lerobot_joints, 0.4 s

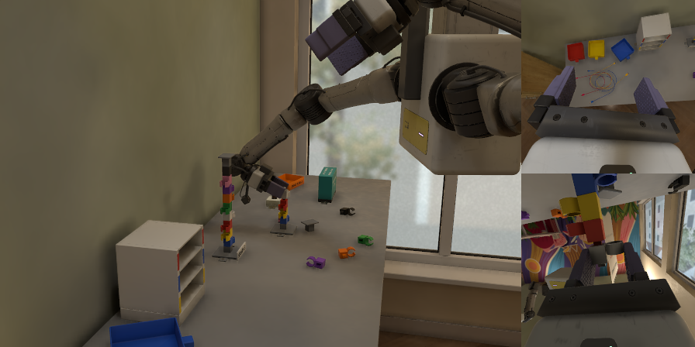R joints 69 53 -114 55 -63 113 10, 368 -514 136, -88 22 -42, -23 -97 -1, 47. L joints 69 107 -27 138 -77 67 11, 325 388 607, 76 -16 -63, -40 -88 -26, 94. Torso joints 437. Base. Camera 419 1217 643, 1 -97 -25, -100 -1 0
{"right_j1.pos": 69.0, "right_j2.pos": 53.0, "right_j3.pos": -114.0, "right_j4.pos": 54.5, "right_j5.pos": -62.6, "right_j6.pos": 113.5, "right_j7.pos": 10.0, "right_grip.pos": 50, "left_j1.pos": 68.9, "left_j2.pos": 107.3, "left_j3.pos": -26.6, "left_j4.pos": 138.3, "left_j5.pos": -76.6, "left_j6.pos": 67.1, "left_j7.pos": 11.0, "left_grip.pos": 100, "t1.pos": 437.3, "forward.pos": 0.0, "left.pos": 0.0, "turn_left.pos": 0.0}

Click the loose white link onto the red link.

{"right_j1.pos": 68.2, "right_j2.pos": 52.2, "right_j3.pos": -114.0, "right_j4.pos": 53.0, "right_j5.pos": -62.7, "right_j6.pos": 113.3, "right_j7.pos": 9.1, "right_grip.pos": 41, "left_j1.pos": 68.9, "left_j2.pos": 107.3, "left_j3.pos": -26.6, "left_j4.pos": 138.3, "left_j5.pos": -76.6, "left_j6.pos": 67.1, "left_j7.pos": 11.0, "left_grip.pos": 100, "t1.pos": 437.3, "forward.pos": 0.1, "left.pos": 0.2, "turn_left.pos": 0.0}
